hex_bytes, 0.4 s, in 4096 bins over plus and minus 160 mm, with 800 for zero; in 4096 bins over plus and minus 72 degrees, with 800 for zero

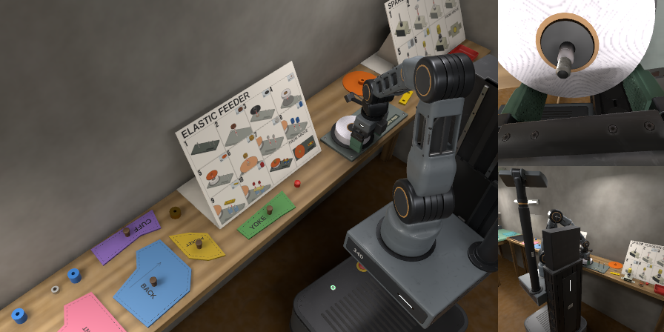R 364 1066 1045, 0 100 -1, 72 1 69, 94. Base. Camera 1906, 0 75 66, 100 0 0

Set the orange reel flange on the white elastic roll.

82484660E7F68098006CF800800800
